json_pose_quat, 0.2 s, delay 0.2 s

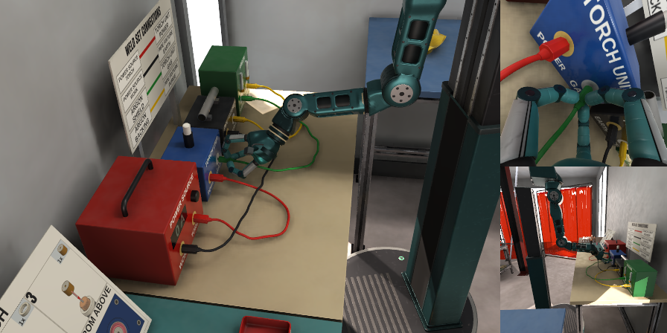R 538 -58 50, 84 -26 -48, -2 -90 44, 13, tips 0 -16 135, 10 6 134, -14 8 137. Base. Camera 544 1099 943, -5 -78 -62, -99 10 -5
{"arm": {"position": [0.538, -0.058, 0.050], "rotation": [0.204, 0.855, 0.100, 0.466], "gripper": 0.013, "thumb": [0.000, -0.016, 0.135], "index": [0.010, 0.006, 0.134], "middle": [-0.014, 0.008, 0.137]}, "base": [0.000, 0.000, 0.000]}

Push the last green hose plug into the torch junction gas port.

{"arm": {"position": [0.551, -0.062, 0.051], "rotation": [0.206, 0.854, 0.098, 0.468], "gripper": 0.000, "thumb": [0.000, -0.012, 0.133], "index": [0.007, 0.004, 0.133], "middle": [-0.005, 0.002, 0.131]}, "base": [0.000, 0.000, -0.001]}
